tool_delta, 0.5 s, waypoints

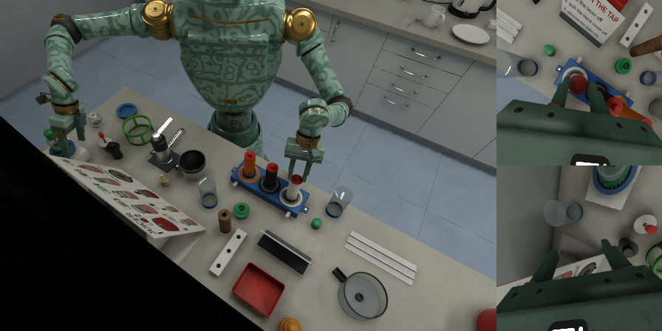R -552 720 568, -17 93 -32, 5 33 94, 80. L 174 734 465, -10 92 -38, -98 -2 19, 34. Base. Camera 898, 2 82 57, 100 -3 0

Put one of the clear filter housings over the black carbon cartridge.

R500500501 L533580462503485489517
